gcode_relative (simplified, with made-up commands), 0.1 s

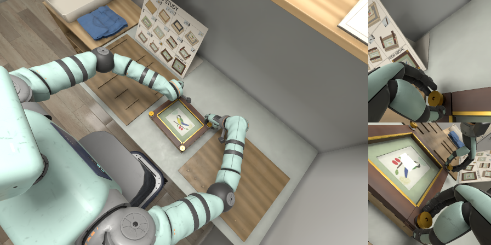R 539 -172 55, 0 -1 -100, 11 99 -1, 28, tips 13 19 104, 20 59 105, 6 59 105. L 559 64 58, 0 -1 -100, -87 -50 0, 27, tips 13 -20 104, 20 -59 105, 5 -59 105. Base. Camera 183 -228 871, 31 18 -93, 68 -73 8

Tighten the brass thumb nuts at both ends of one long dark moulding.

T1 G91 G1 X0.0 Y0.0 Z0.0 A0.0 B0.0 C10.1 S26.3
T1 M100 (thumb) -0.1 1.6 0.0
T1 M100 (middle) 0.5 -1.1 0.0
T2 G91 G1 X0.0 Y0.3 Z-0.3 A0.0 B0.2 C0.3 S26.5
T2 M100 (thumb) 0.0 -1.0 0.0
T2 M100 (index) 0.0 1.9 0.1
